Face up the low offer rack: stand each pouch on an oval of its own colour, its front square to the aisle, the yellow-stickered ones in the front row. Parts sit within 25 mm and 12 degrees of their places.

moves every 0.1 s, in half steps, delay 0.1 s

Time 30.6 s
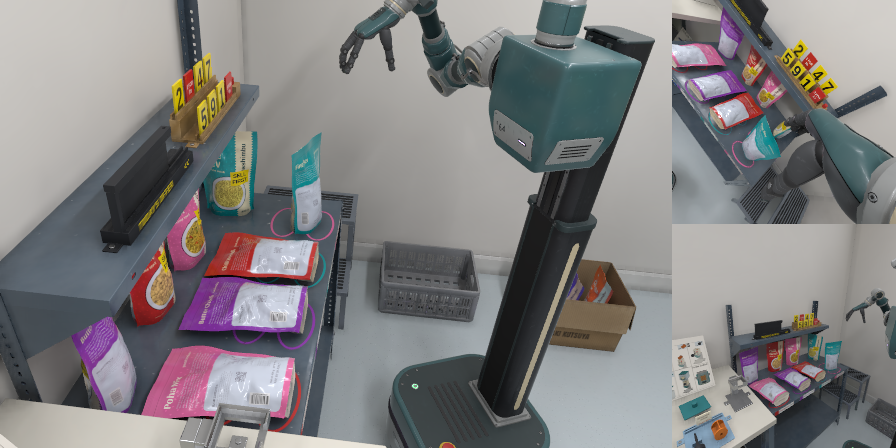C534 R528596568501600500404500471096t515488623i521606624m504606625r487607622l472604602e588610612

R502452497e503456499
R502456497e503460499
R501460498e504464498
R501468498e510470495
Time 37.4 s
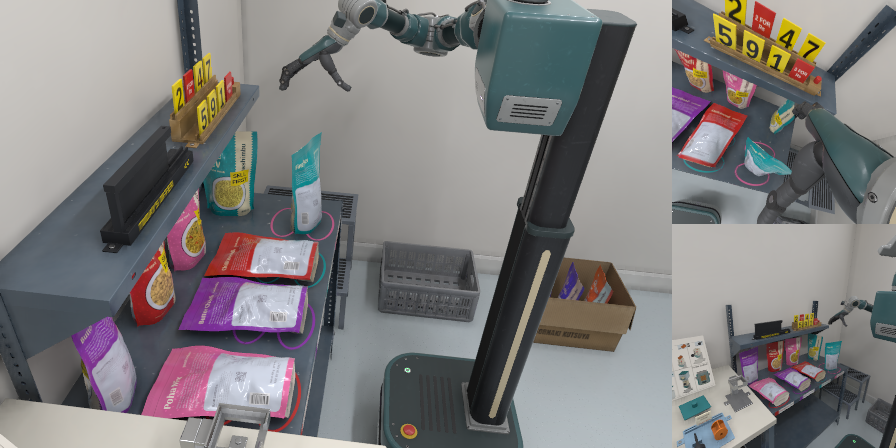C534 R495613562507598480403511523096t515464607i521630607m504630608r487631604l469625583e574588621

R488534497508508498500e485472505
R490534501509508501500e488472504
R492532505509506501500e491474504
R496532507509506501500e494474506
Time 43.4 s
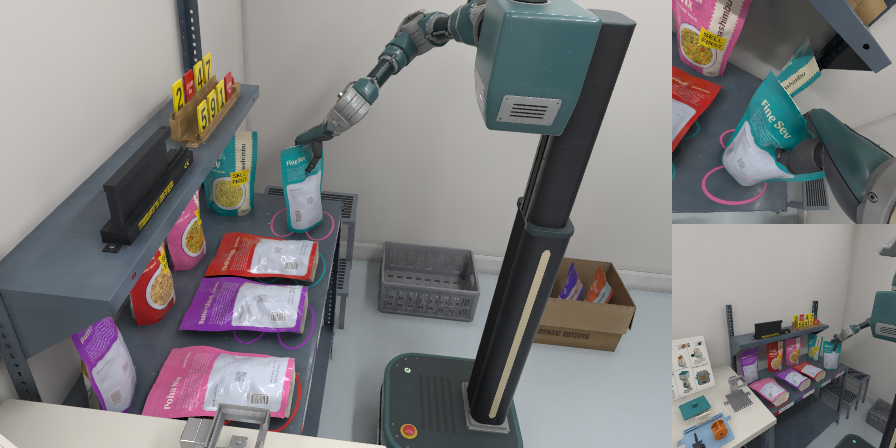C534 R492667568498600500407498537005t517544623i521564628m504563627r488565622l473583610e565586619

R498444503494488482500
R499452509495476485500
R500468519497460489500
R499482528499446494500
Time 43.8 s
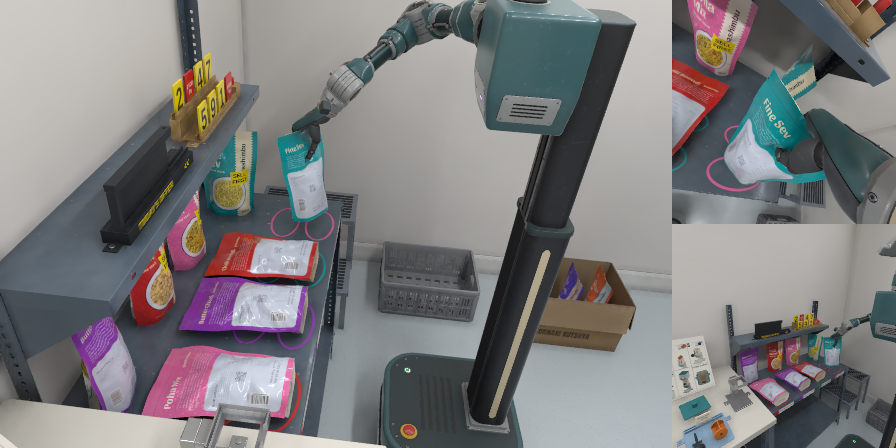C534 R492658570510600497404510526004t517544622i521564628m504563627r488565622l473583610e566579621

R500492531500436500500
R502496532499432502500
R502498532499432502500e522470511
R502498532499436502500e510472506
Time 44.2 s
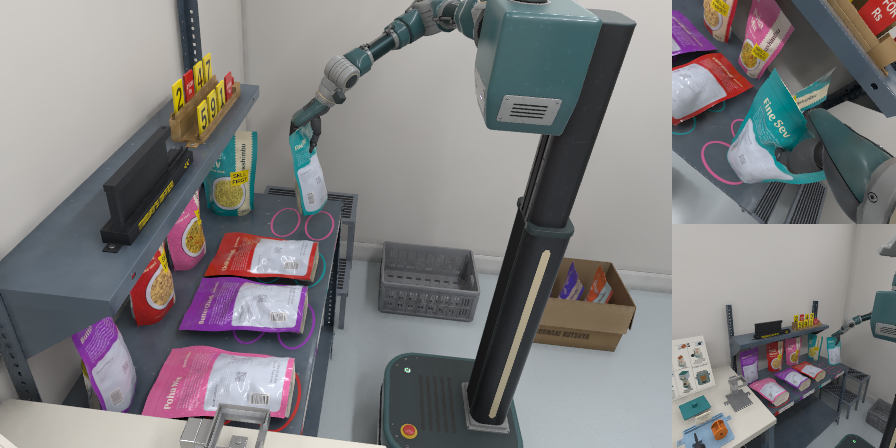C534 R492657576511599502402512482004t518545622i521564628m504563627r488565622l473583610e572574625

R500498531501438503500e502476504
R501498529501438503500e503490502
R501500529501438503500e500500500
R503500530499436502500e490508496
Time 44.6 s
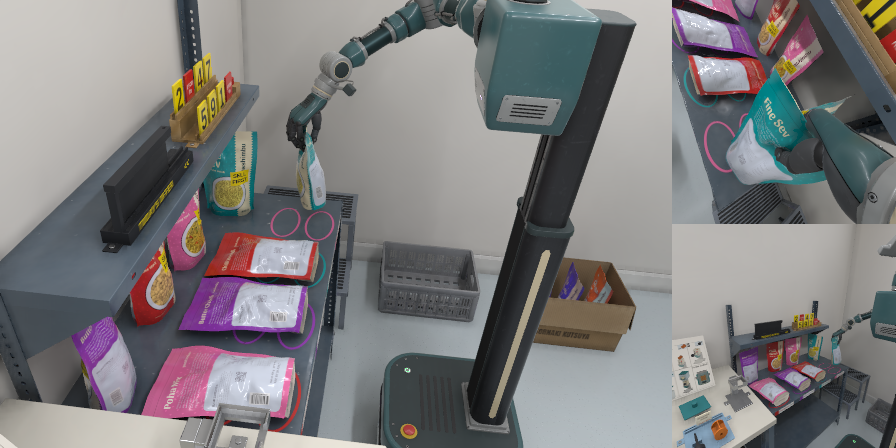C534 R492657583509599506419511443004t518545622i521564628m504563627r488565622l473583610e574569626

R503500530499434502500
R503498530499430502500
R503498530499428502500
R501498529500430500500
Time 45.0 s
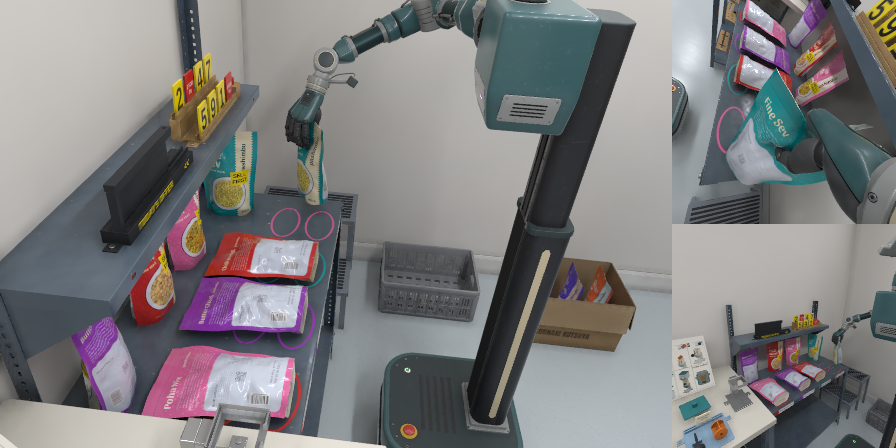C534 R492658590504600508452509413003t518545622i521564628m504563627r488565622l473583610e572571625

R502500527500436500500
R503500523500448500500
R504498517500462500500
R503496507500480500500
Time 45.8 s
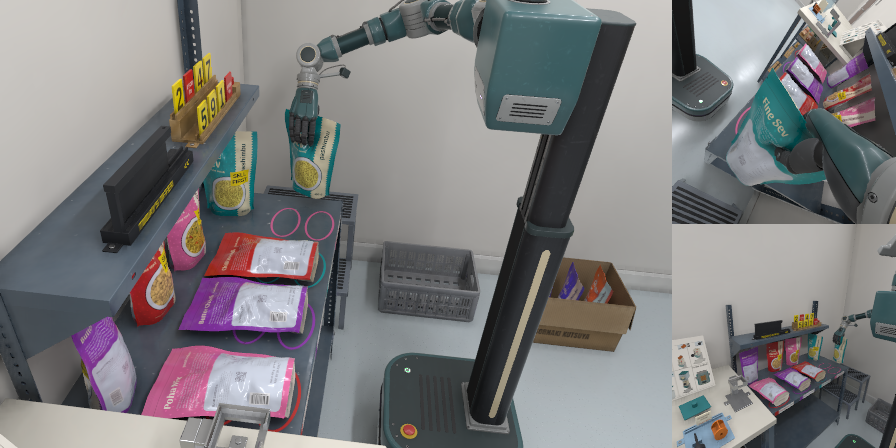C534 R491659596500600508497508400003t518545622i521563628m504563627r488565622l473583610e564575621

hold
R503496499
hold
hold
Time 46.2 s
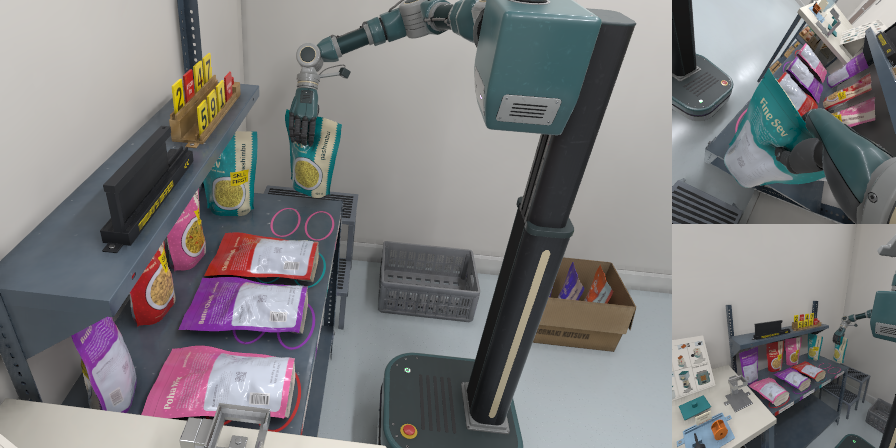C534 R491659597500600508497508400003t518546622i521563628m504563627r488565622l473583610e564575621

hold
hold
hold
R502496497
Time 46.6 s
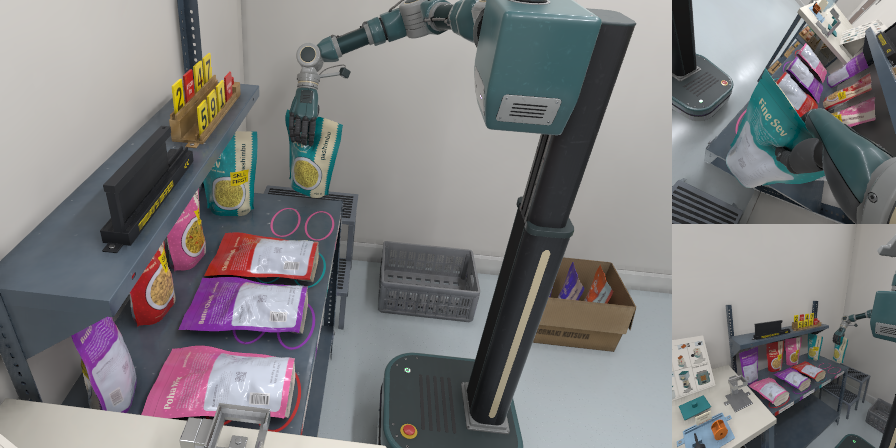C534 R491659597500600508497508400003t518546622i521563628m504564627r488565622l473583610e564575622

hold
hold
hold
hold
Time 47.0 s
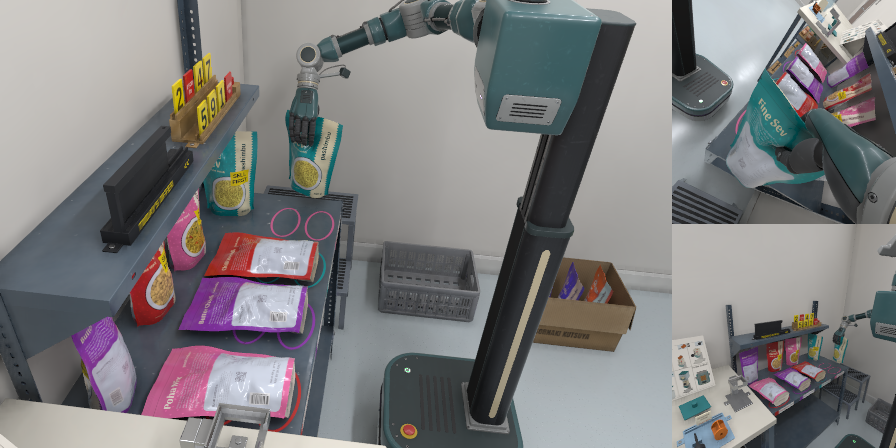C534 R491659597500600508497508400002t517546622i521563628m504564627r488565622l473583610e564575622

hold
hold
hold
hold
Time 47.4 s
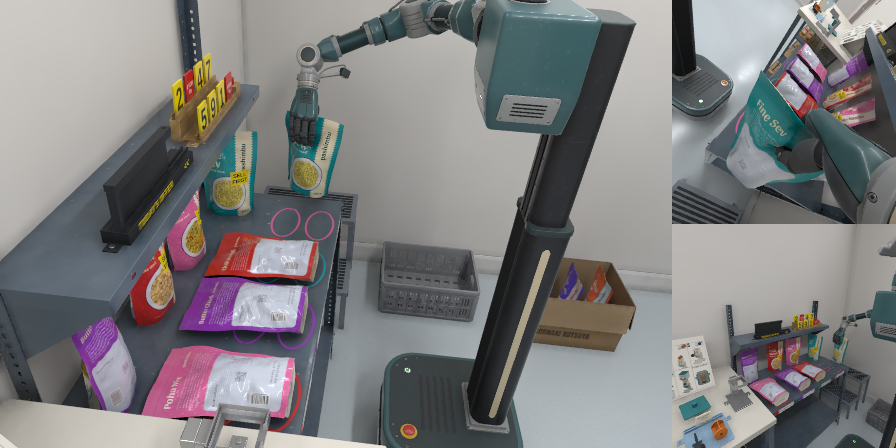C534 R491659597500600508497508400003t517546622i521563628m504565627r488565622l473583610e564575622

hold
hold
hold
hold
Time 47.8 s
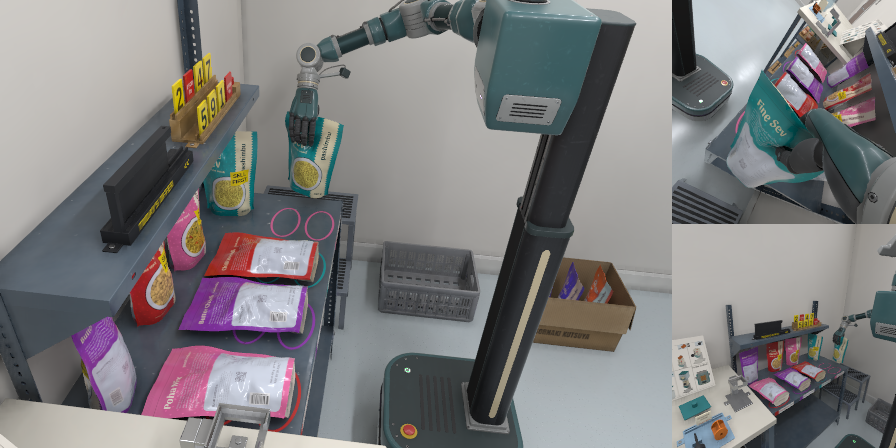C534 R491659597500600508497508400003t517546622i521563628m504565627r488565622l473583610e564575621

hold
hold
hold
hold
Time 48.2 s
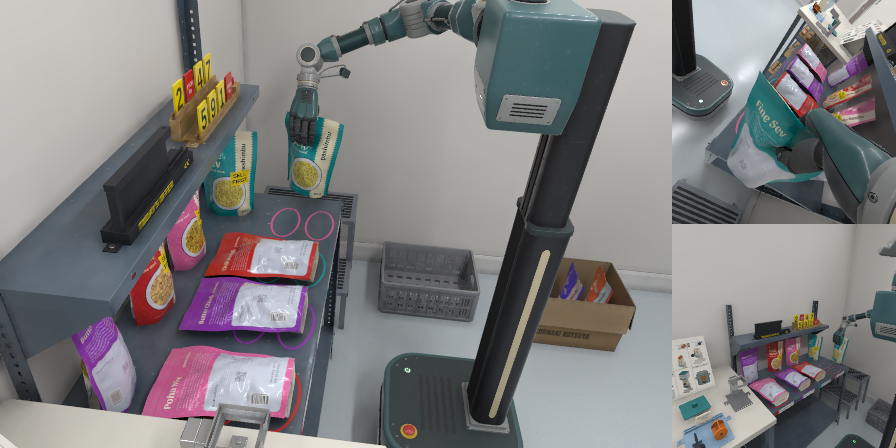C534 R491659597500600508497508400003t517546622i521563628m504565627r488565622l473583610e564575621

hold
hold
hold
hold
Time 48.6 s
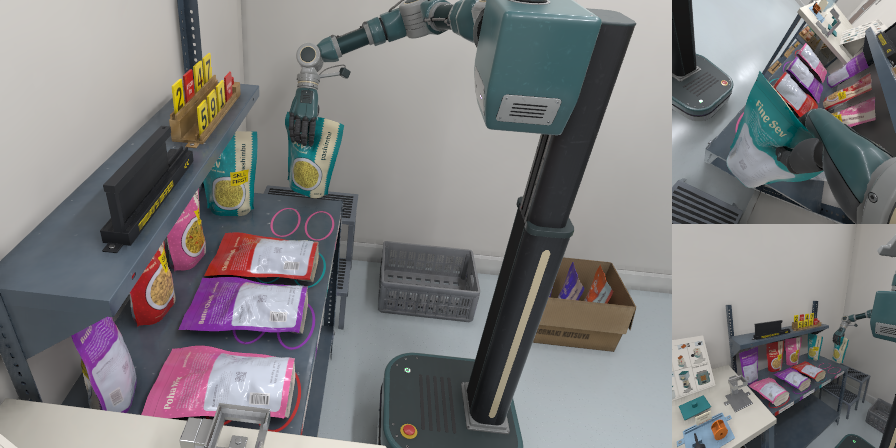C534 R491659597500600508497508400003t517546622i521563628m504565627r488565622l473583610e564575621

hold
hold
hold
hold
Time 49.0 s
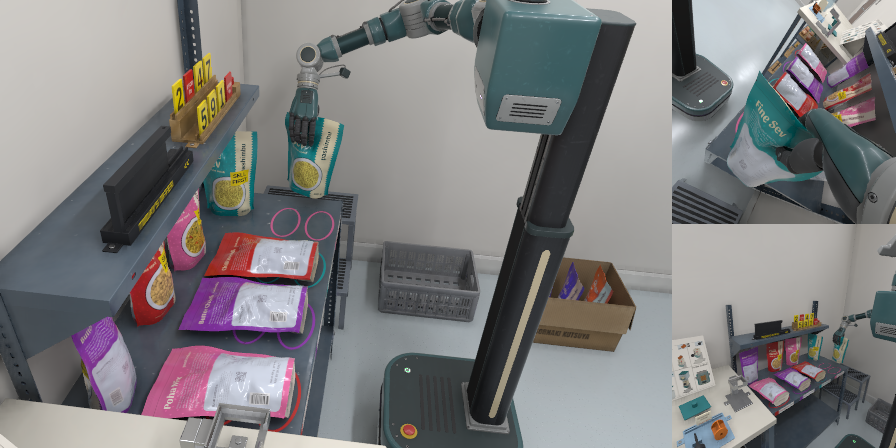C534 R491659597500600508497508400003t517546622i521563628m504565627r488565622l473583610e564575621

hold
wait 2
R504500490501492498500e489496495
R508504484501484498500
R507512476501476498500
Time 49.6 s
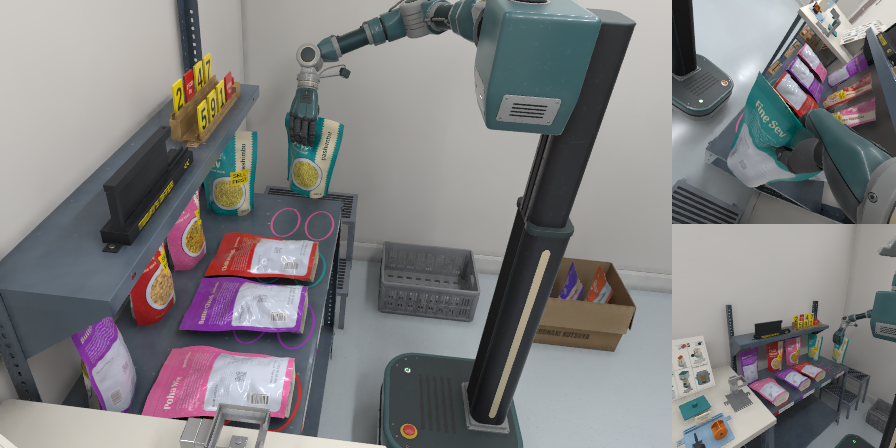C534 R492659596500600508498508400002t517547622i521563628m504565627r488565622l473583610e563575621

R510516476501474498500
R508520479500480500500
R508522486500488500500
R505524496
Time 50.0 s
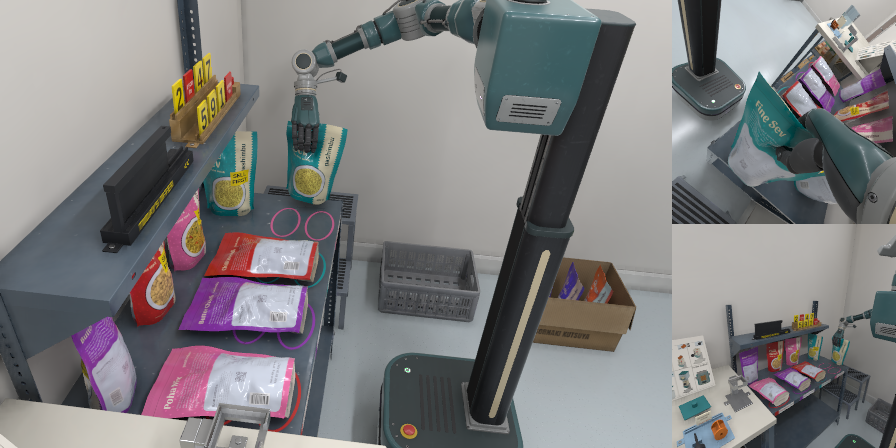C534 R493663592499600509514509401002t517547622i521563628m504565627r488565622l473583610e560577619

R501520503500498500500
R496514510
R496510514
R498506515
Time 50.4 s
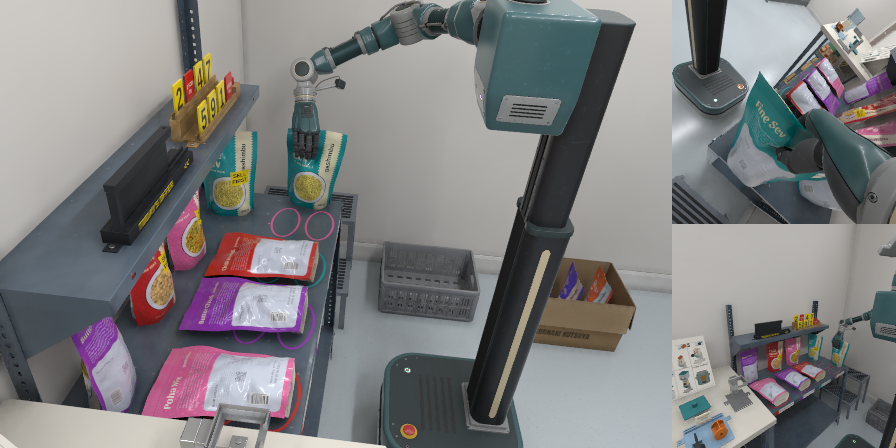C534 R493667593499600508516508402002t517547622i521563628m504565627r488565622l473583610e558579618

R498502511
R500498504
hold
hold
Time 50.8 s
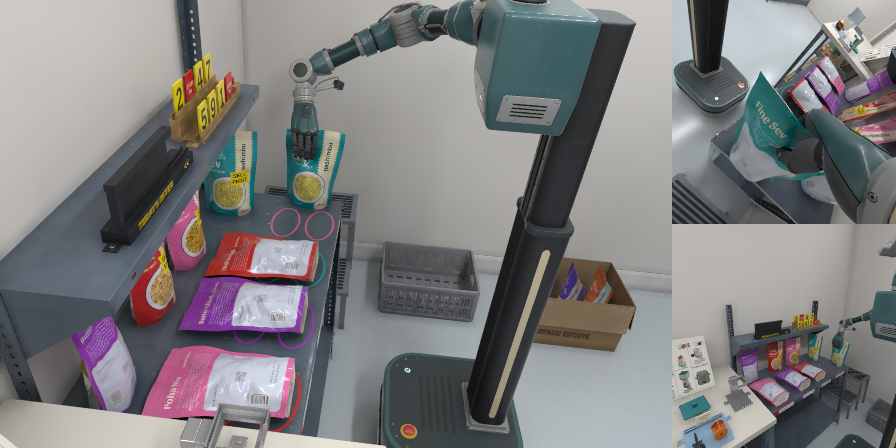C534 R492669596499600508516508402002t516547622i521563628m504565627r488565622l473583610e557580617

hold
R503504499
R503512499
hold
hold
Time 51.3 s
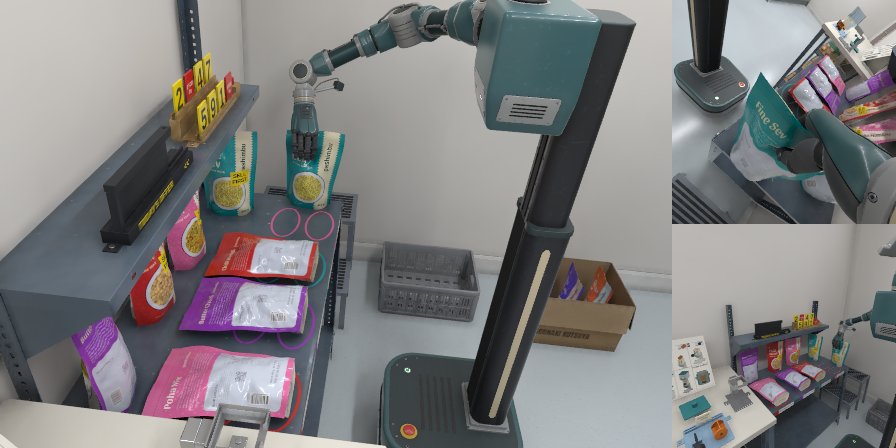C534 R492670596499600508516508402002t516547621i521563628m504565627r488565622l473583610e557581617

hold
hold
hold
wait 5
R498498503
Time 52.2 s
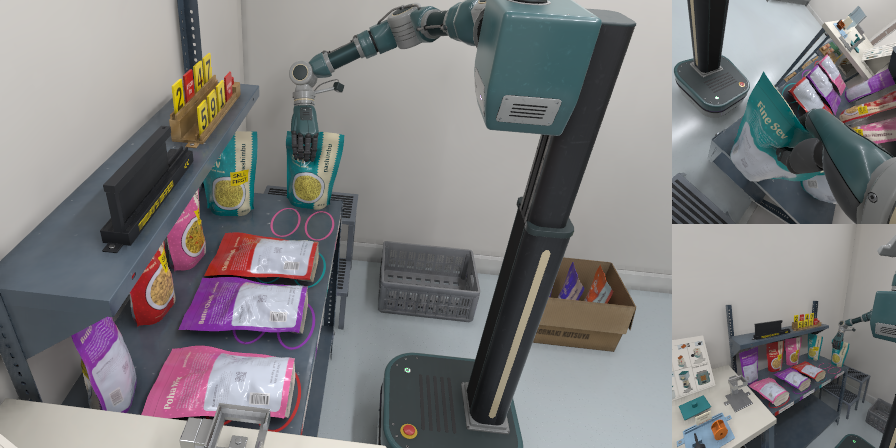C534 R492670596499600508516508402002t516547621i521563628m504565627r488565622l473583610e557581617

R495496509
R493496512
R494496510
R497496505
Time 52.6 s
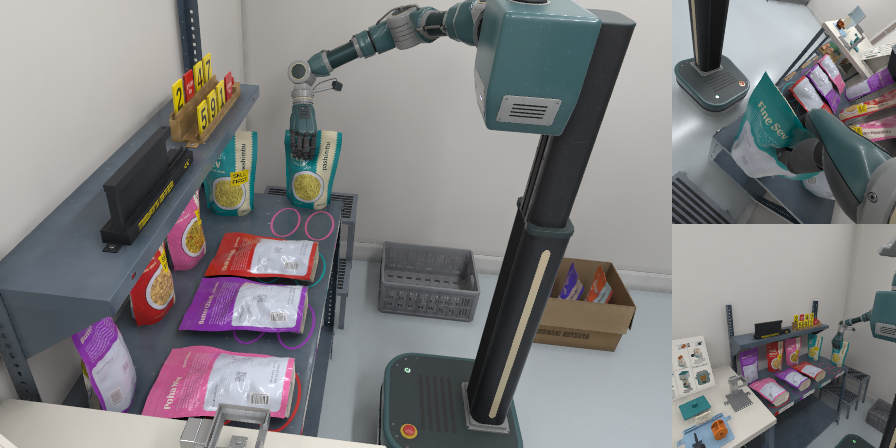C534 R490670598499600508516508402002t516547621i521563628m504565627r488565622l473583610e556582616

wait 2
R503498499
Rt502506497i500493498m500493498r500497500l499496500
R503498499501500503500t499481503i500500497m501497497r500498500l500485500
Rt499472503i499508497m501503497r500505500l500491500
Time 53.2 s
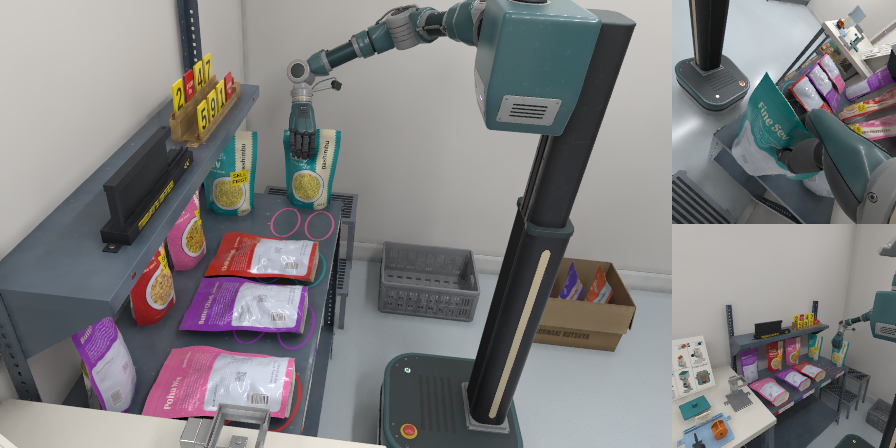C534 R490670599499600508516508402003t516546622i522563628m503565627r488564622l472582610e555582616

R503498499t499466501i499514496m501512497r500510500l501500499
R502498501t500477500i499518499m500516500r500511500l500511499
R500492504t500486500i500516501m500518501r500516500l500515500
R500482504t500490500i500516501m500518501r500518500l500513500
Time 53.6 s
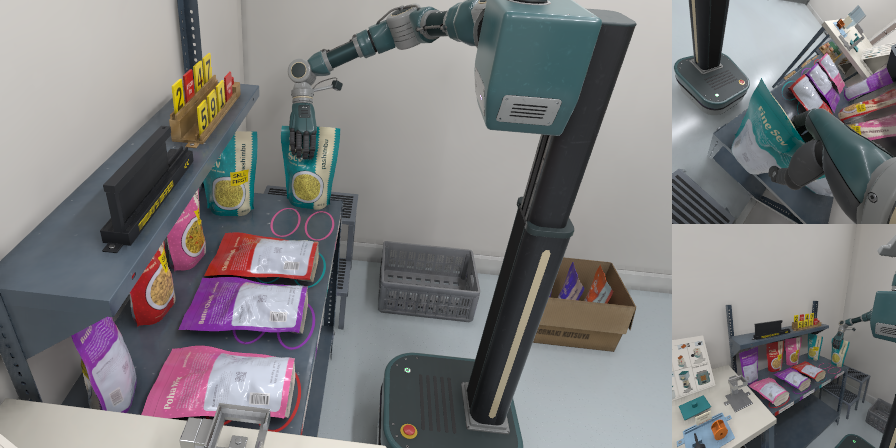C534 R490670599498600508516508402047t515512624i521576624m504574624r488573622l473577609e556582616

R501472503t500488500i500516501m500518501r500520500l501512497
R503466499t500488500i500513500m500514500r500515499l500511495e503480507
R503470499r500509499l500508497
Rr500504500l499507497
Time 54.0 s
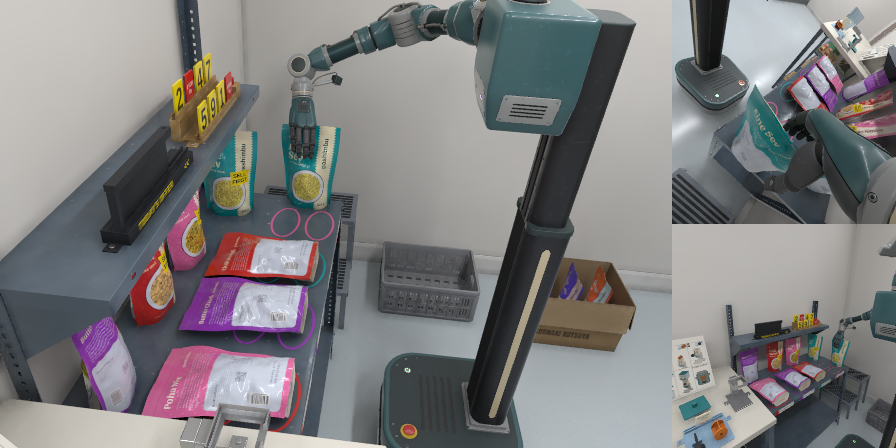C534 R490667600498600508516509402079t515500624i521595625m504594626r487593622l473592608e557579617

hold
hold
hold
hold
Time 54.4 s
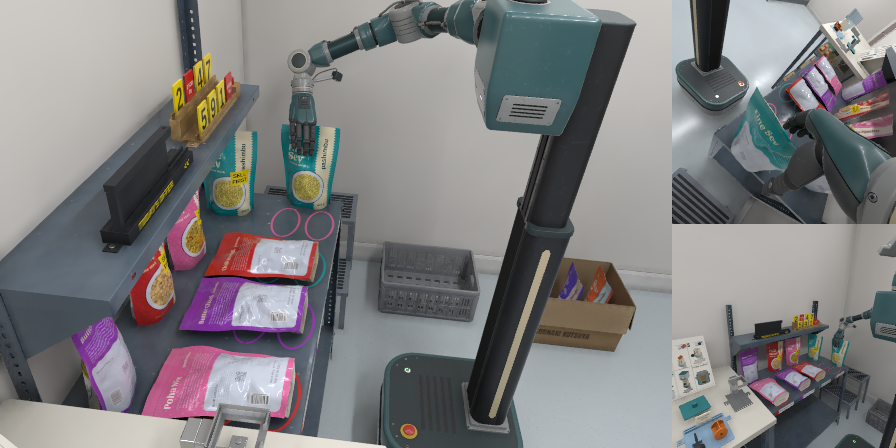C534 R490664600498600508516509402090t515494624i521599625m504599625r487600622l472600605e557578618

hold
hold
hold
hold
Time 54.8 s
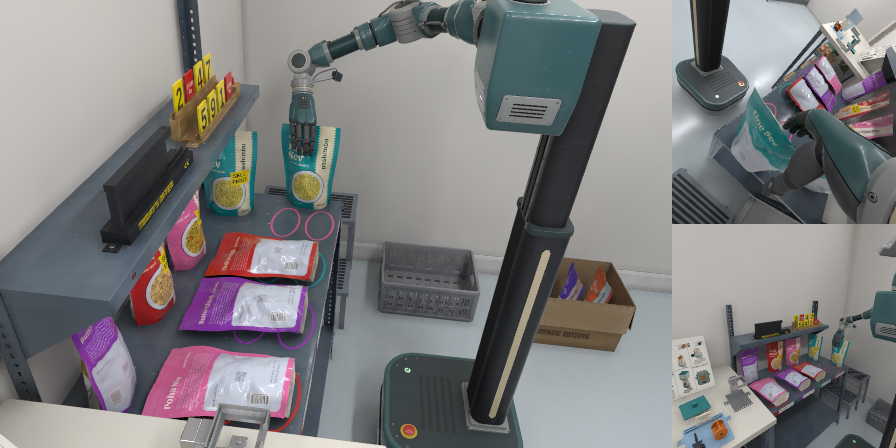C534 R490664600498600508516509402090t515494624i521599625m504599625r487600622l472600605e557578618

hold
hold
hold
R502476497t500498500i500503500m500502500r500502500l500501499
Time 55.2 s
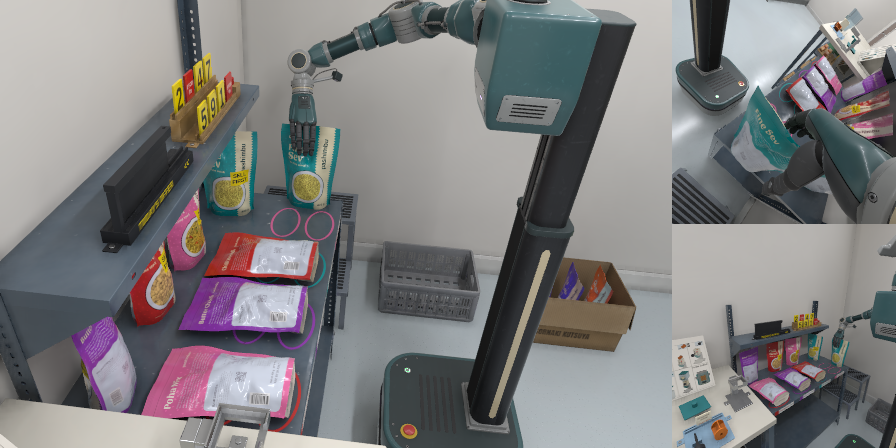C534 R490664600498600508516509402090t515494624i521599625m504599625r487600622l472600605e557578618

R502450497501500498500
R500418493
R501406487
R498418466500502500500
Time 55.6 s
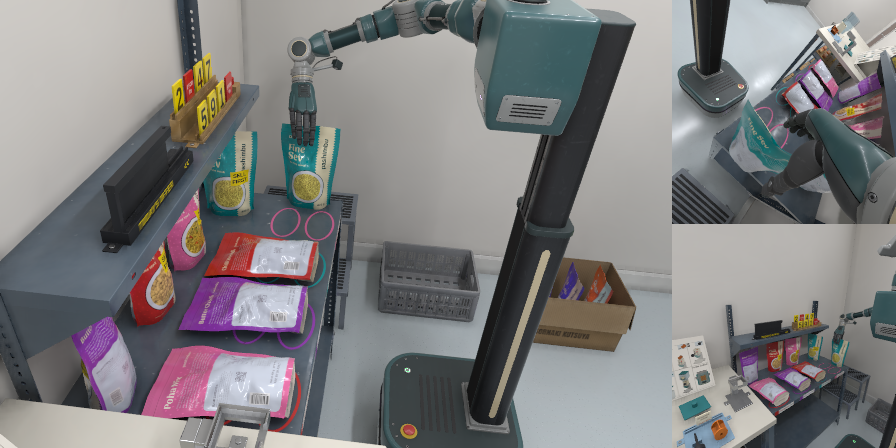C534 R490653600499600509516509402094t515492624i521602625m504601625r487601622l473598606e559575620

R495446443500504500500e496478502
R490486409503506499500
R486518386504506500500
R487540368504506500500
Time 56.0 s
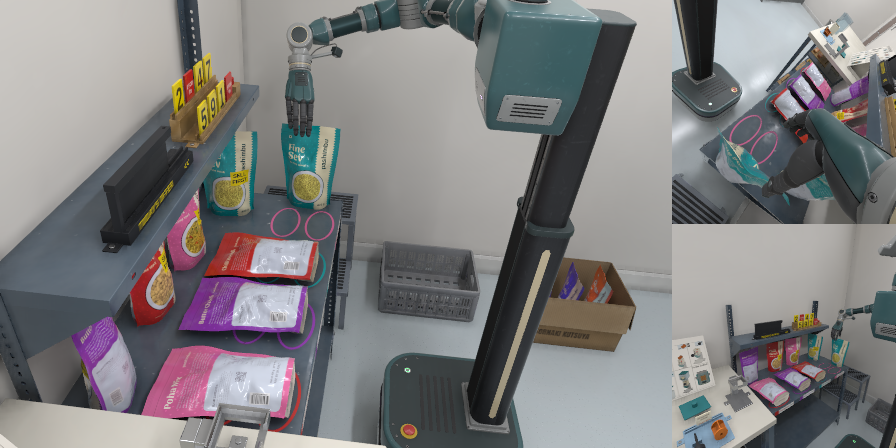C534 R488644590499599510514510401094t515492624i521602625m504601625r487601622l473598606e559570621

R485546364503508499500e447522468
R486548362503508499500e440520461
R486548362503508502500
R486550362503508502500
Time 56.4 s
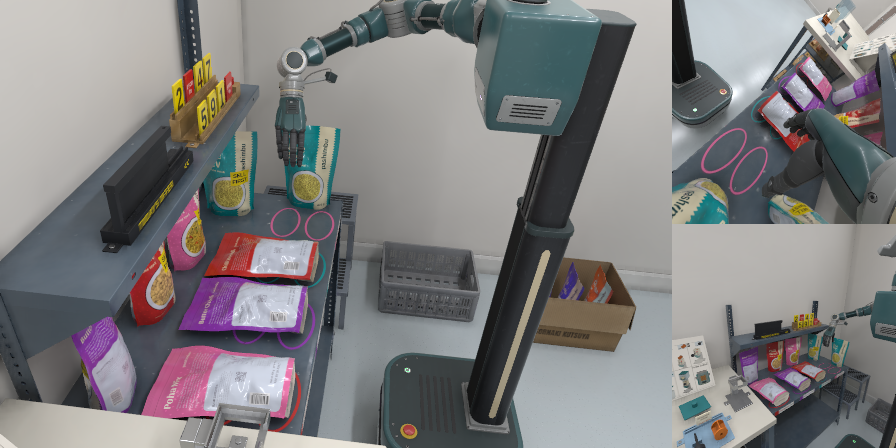C534 R485654560500599514508514401094t515492624i521602625m504601625r487601622l473598606e549574614

R489550362503508502500
R486550362504508500500e433528429
R487550365504508500500e434528420
R486552374503506502500e440532414
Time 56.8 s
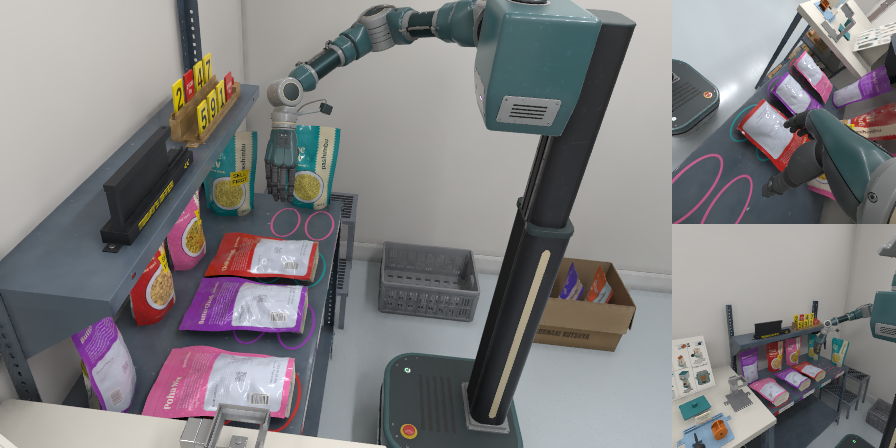C534 R482664533501599517503517401094t515492624i521602625m504601625r487601622l473598606e536580602

R491558389503506502500e452540417
R495566420e468542429
R497570451
R499560478500502500500
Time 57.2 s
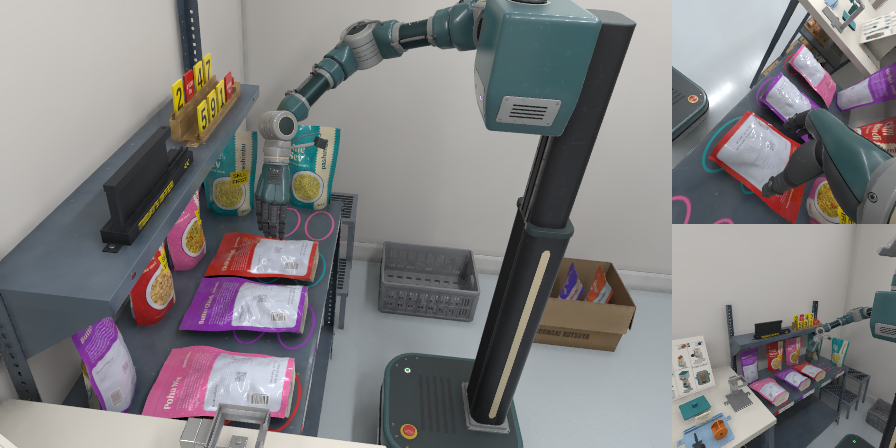C534 R479677513501598519499519402094t515492624i521602625m504601625r487602622l473598606e525587585

R502546492
R504526498
R503510499
hold
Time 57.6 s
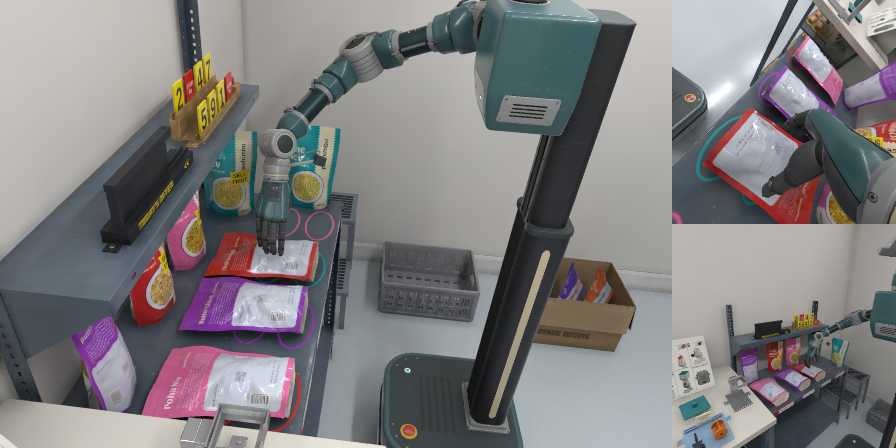C534 R479685512501598519498519402094t515492624i521602625m504601625r487602622l473598606e525594580

hold
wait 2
R502510501497498501500
R502524501493498503500
R502542504492498502500
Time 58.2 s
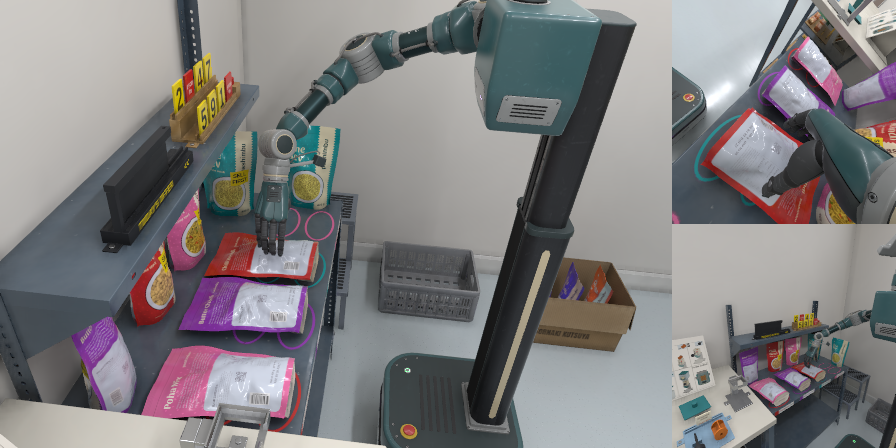C534 R479686512501598517499517402094t515492624i521602625m504601625r487602622l473598606e525594580

R502548504492500502500
R504548505496504500500
R502540504497512501500
R501528506499528502500e505508503
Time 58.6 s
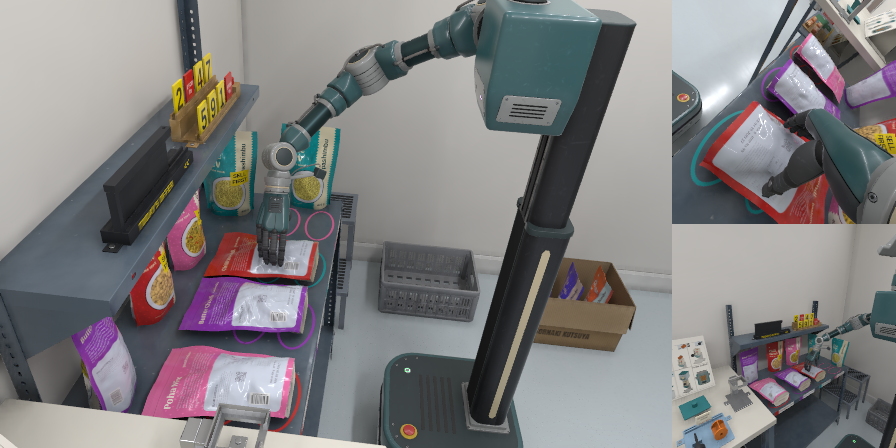C534 R479695513500599513498513401094t515492624i521602625m504601625r487602622l473598606e528601579

R505518508502542501500
R504508512502552501500
R503502514500558500500i500498501
R504500517500560500500m499500500e513492529
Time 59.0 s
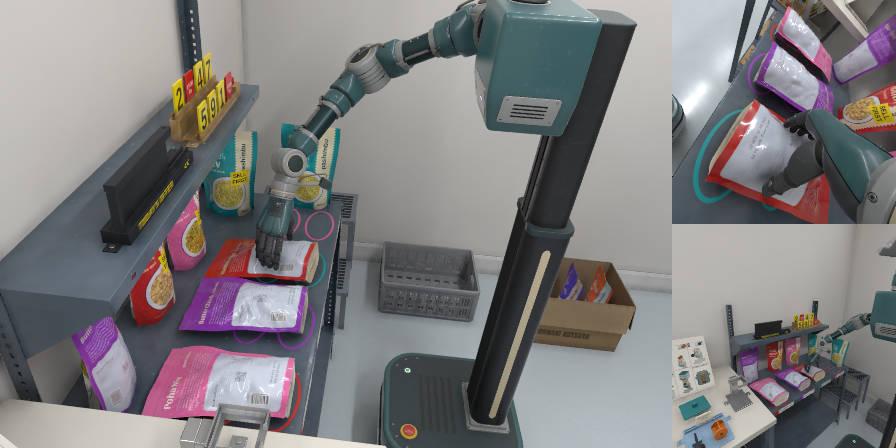C534 R480698514503599512469512406095t515492624i521602625m505602625r488603622l473598606e529601581

R507502516500560500500e533522530
R510504518503562499500e552544530
R510504522503566499500r500498500
R508502521503568499500m500499501
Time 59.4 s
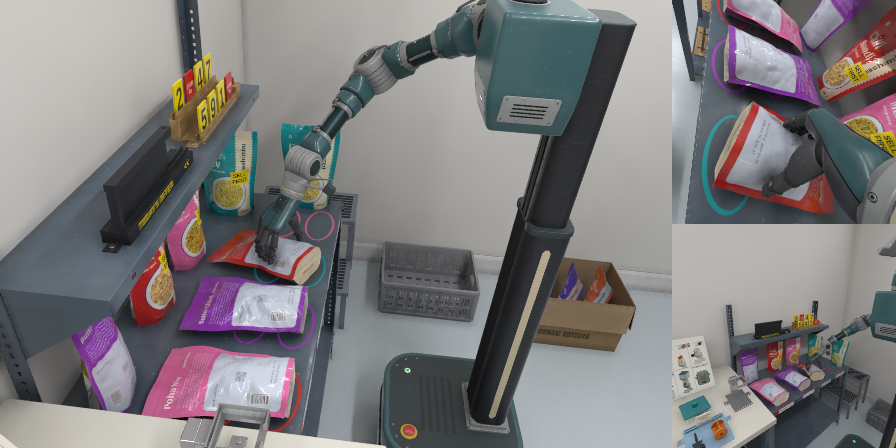C534 R481698517508599509433512427095t515492624i521602626m504602625r488604621l473598606e535603587

R510504518502568501500i499498500r499497500
R511504516502568501500
R512506515503568502500m500499500r499497501
R513504513503568502500m500499500
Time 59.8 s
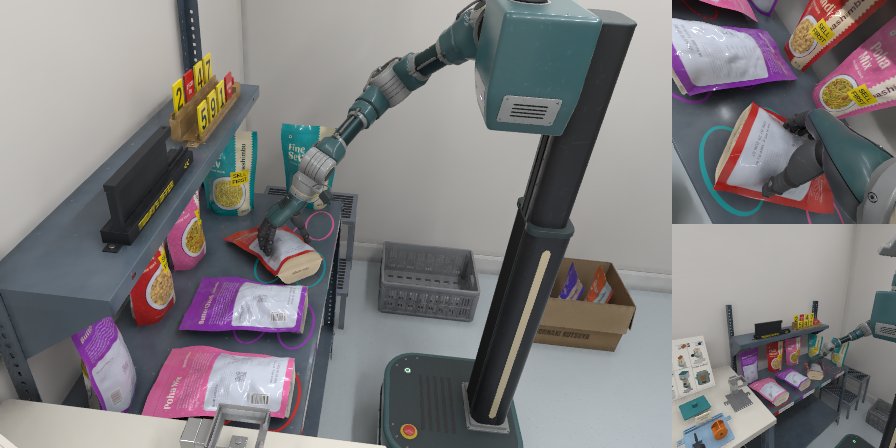C534 R482698520510599503407510464094t515492624i521600626m504602626r487603621l473598606e545613589

R515504509502566501500r500497501e527538479
R515504509502566501500e522534476
R515504509503568499500i500501500e517534468
R515504509504568500500e516534463
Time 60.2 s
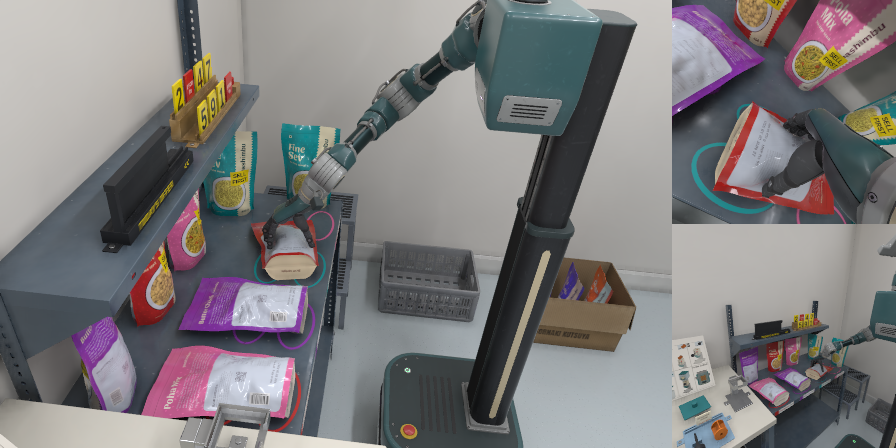C534 R484698521508600498401508509094t515492624i521600625m504601626r487602622l473598606e552621586

R517504510504568500500e512532461
R517504510503568499500e510530457
R514504511503568499500e508528456
R514504511503568499500e506524452
